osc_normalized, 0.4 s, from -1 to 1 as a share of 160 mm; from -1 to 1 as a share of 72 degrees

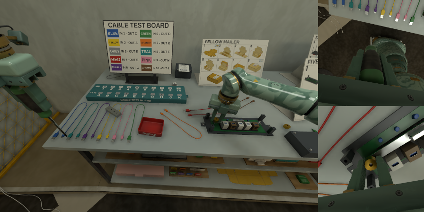R 566 -253 41, 0 0 -100, -37 -93 0, 21. L 382 322 271, 0 0 -100, -2 -100 0, 29. Base. Camera 172 4 475, 74 4 -68, 5 -100 0

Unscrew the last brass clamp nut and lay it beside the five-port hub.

[0.000, 0.000, 0.000, -0.001, 0.004, 0.666, 0.99, 0.000, 0.000, 0.000, 0.000, 0.000, 0.000, 0.66, 0.000, 0.000, 0.000]
